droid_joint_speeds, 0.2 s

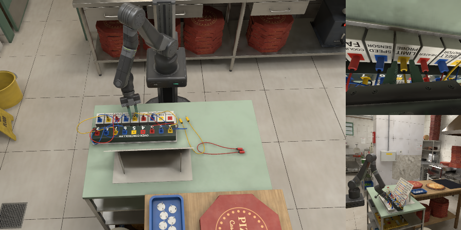R joints 38 41 107 72 29 -118, 438 -194 68, 55 15 -82, -26 96 0, 25. Torso joints 537. Base. Camera 1490 17 1536, -58 1 -81, 3 100 -1

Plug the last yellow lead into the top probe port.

[0.12, -0.38, 0.21, 0.07, -0.03, -0.08, 0.77, 0.000, 0.000, 0.000, 0.00]
